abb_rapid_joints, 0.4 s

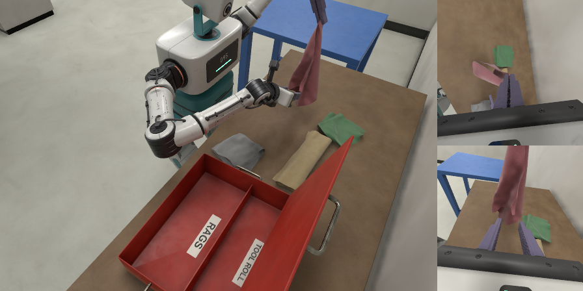R joints 102 47 -86 114 121 -42 -24, 423 33 209, 10 84 -53, 99 -9 4, 43. L joints 150 37 -91 89 114 -105 -37, 419 180 420, 51 -2 -86, 86 -4 51, 3. Torso joints 286. Base. Camera 704 -803 904, -38 53 -76, 81 59 1
T_ROB_R: MoveAbsJ [102.1,46.9,-86.2,114.4,121.3,-42.1,-24.5], vmax, fine, tool0;
T_ROB_R: g_MoveTo 43.3;
T_ROB_L: MoveAbsJ [149.6,36.6,-91.1,89.1,114.2,-105.4,-36.7], vmax, fine, tool0;
T_ROB_L: g_MoveTo 2.9;
Set_torso [285.9];
Set_base [0.0,0.0,0.0];

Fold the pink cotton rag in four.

T_ROB_R: MoveAbsJ [96.8,45.0,-87.5,115.1,119.7,-29.4,-25.8], vmax, fine, tool0;
T_ROB_L: g_MoveTo 5.5;
Set_base [-0.1,0.0,0.0];
